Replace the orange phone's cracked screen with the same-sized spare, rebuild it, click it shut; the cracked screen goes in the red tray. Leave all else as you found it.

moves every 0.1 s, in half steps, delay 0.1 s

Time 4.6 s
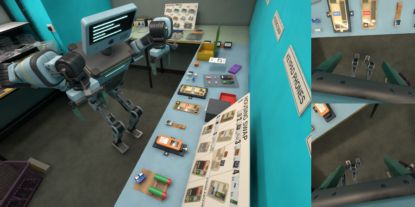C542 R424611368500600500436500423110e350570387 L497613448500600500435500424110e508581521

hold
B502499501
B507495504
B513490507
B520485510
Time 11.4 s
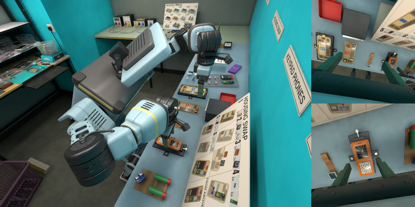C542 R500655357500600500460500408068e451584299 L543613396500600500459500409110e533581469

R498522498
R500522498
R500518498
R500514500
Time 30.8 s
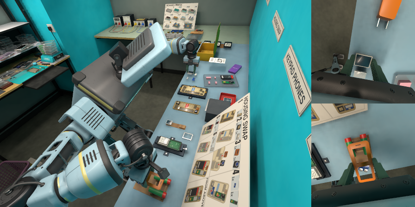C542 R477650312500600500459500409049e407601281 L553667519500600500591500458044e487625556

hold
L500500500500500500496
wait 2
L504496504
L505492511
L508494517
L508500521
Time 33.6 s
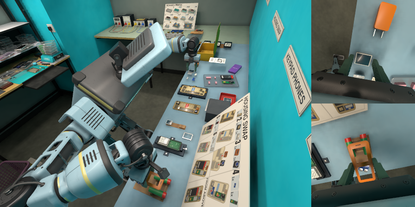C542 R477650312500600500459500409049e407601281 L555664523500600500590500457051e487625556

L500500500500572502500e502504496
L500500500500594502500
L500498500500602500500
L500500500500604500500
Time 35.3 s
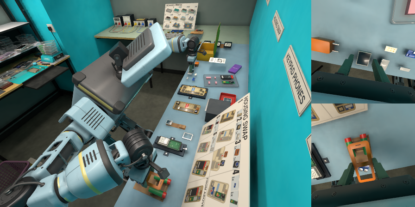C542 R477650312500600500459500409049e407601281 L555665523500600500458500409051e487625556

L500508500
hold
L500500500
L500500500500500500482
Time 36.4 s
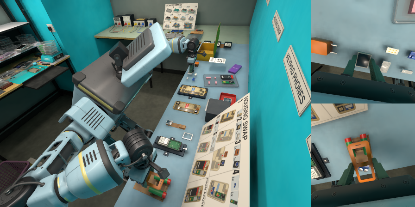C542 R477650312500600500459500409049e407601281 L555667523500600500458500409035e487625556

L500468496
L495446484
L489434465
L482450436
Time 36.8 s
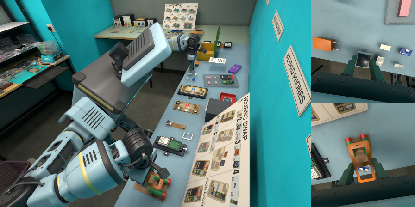C542 R477650312500600500459500409049e407601281 L554656519500600500458500409035e490623555

L476474411
L471492401
L469498399
L469500399498500500500
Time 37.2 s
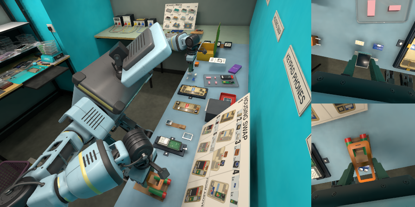C542 R477650312500600500459500409049e407601281 L549653501500600501458501409035e495621553

L471500399
Re500502500 L471500399e555476465
L469500397
L471500397
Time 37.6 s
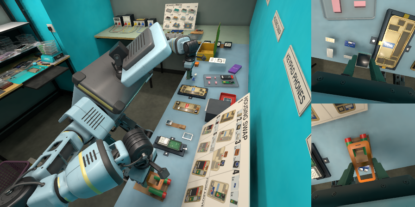C542 R477650312500600500459500409049e407601281 L542653476500600501458501409035e510616544

L469502397
L469500399e564468434
L471500399e561464429
L469500397
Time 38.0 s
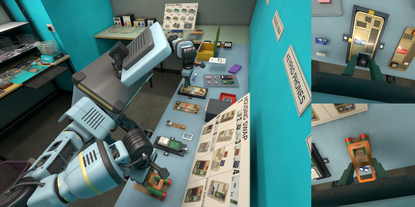C542 R477650312500600500459500409049e407601281 L535653454500600501459501409035e524609529

L469500397
L471500397
L471500399
L469500399e535472399
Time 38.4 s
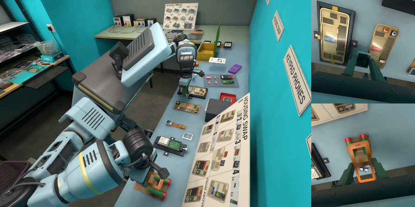C542 R477650312500600500459500409049e407601281 L529653435500600501459501409035e534605514

L469500399
L471500399498500500500
L471500399
L469500397
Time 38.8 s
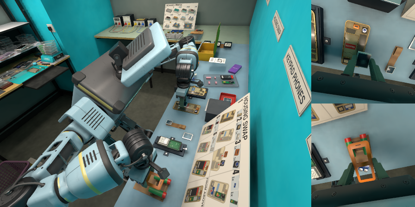C542 R477650312500600500459500409049e407601281 L523653413500600501459501409035e540600490

L469500399e498488393
L469500399e489486397
L471500401e483490400
L471500399
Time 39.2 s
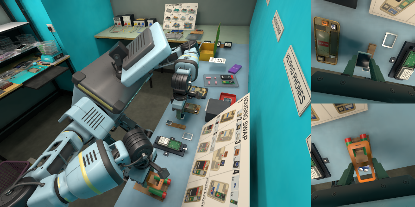C542 R477650312500600500459500409049e407601281 L515653388500600501459501409035e539598461

L471498399
L469500399
L471502401e458504406
L474504409e456502416
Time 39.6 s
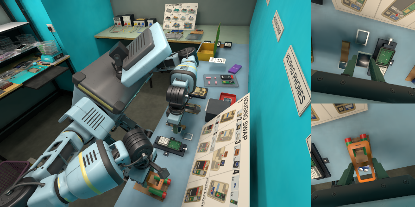C542 R477650312500600500459500409049e407601281 L509653368500600501459500409035e534598444

L477506424
L486516453
L496522480
L501516494
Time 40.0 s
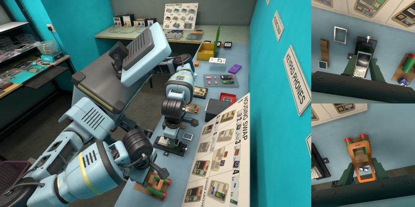C542 R477650312500600500459500409049e407601281 L505656354500600500459500409035e526601428

hold
hold
hold
L502508500
L502514500
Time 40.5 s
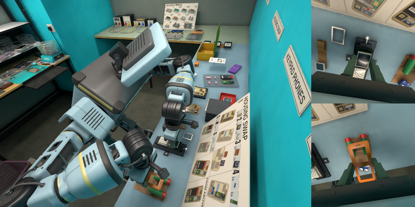C542 R477650312500600500459500409049e407601281 L505657354500600500459500409035e526602428

L500514502
L500510502
L500506500
hold
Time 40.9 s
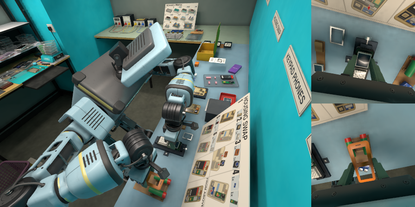C542 R477650312500600500459500409049e407601281 L505660354500600500459500409035e526603428

hold
L500502500500500500517
hold
hold
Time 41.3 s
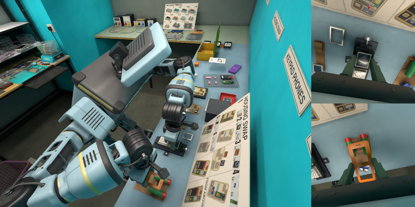C542 R477650312500600500459500409049e407601281 L505660354500600500459500409045e526603428

hold
hold
hold
L500486500
L504474504
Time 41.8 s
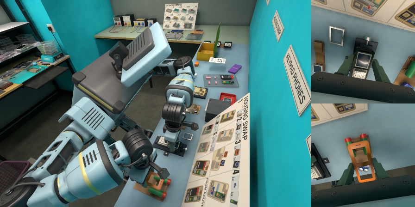C542 R477650312500600500459500409049e407601281 L505660354500600500459500409052e526603428

L524472522
L548480541e526486545
Re498494502 L565490554e535490561
L569502557e536500566
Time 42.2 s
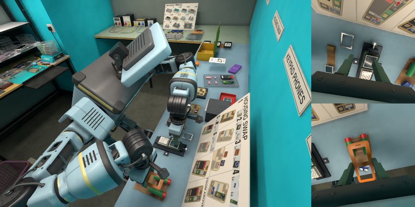C542 R477650312500600500459500409049e407601280 L512655360500600500459500409052e529600433

L556522547
L539538532
L519538516
L507530507
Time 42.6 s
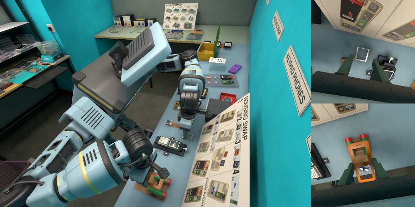C542 R477650312500600500459500409049e407600281 L523661369500600500458500409052e536604445

L502516502
L500506500
hold
hold
L500510500
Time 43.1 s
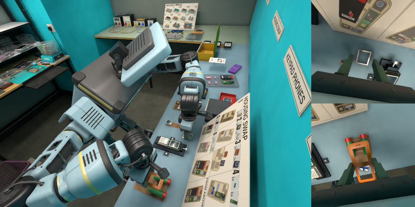C542 R477650312500600500459500409049e407600281 L523663369500600500459500409052e536605445

L500520500
L500522500
L500516500
hold
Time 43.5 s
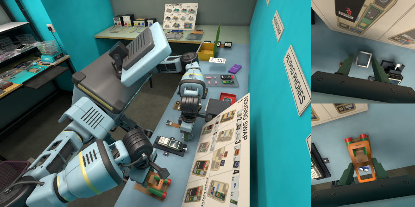C542 R477650312500600500459500409049e407600281 L524666369500600500459500409052e536607445

L500504500
L500500500500500500483
L500500500
hold
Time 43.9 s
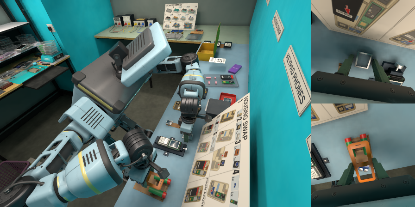C542 R477650312500600500459500409049e407600281 L523667369500600500459500409045e537607445

hold
hold
L500500500500500500495
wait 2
L500488500
L498472498
L489448491e489468493
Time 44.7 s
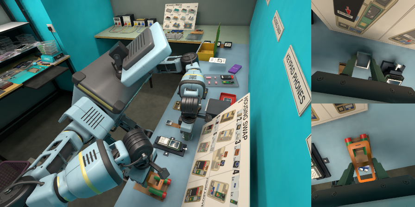C542 R477650312500600500459500409049e407600281 L523665369500600500459500409039e537607445

L478436480e482462480
L455448462e472468459
L437472446
L433488442
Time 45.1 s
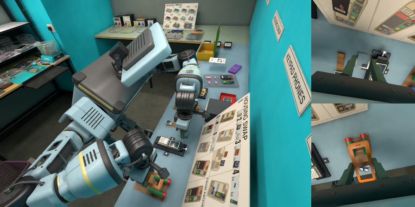C542 R477650312500600500459500409049e407600281 L514654361500600500459500409039e530600437

L438500450
L461512468
L483520484
L496516496
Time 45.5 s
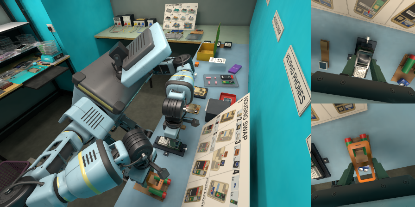C542 R477650312500600500459500409049e407600281 L505655354500600500459500409039e526600429

hold
hold
L500500500
L500502500
L500508500
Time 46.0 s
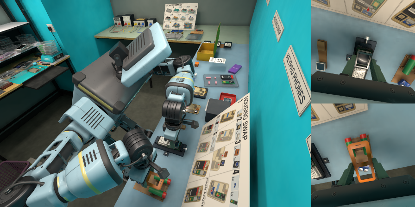C542 R477650312500600500459500409049e407600281 L505657354500600500459500409039e526602428

L500512502500502500500
L500514502
L502512500
hold
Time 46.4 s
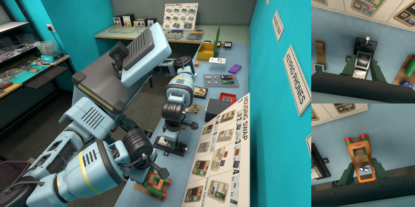C542 R477650312500600500459500409049e407600281 L505659354500600500458500409039e526603428

L500502500
hold
hold
L500500500500500500513
hold
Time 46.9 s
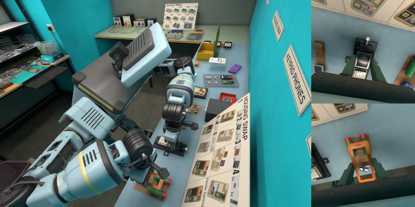C542 R477650312500600500459500409049e407600281 L505660354500600500458500409039e526603428

hold
hold
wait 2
L500486500
R502500502 L502470504e497478506
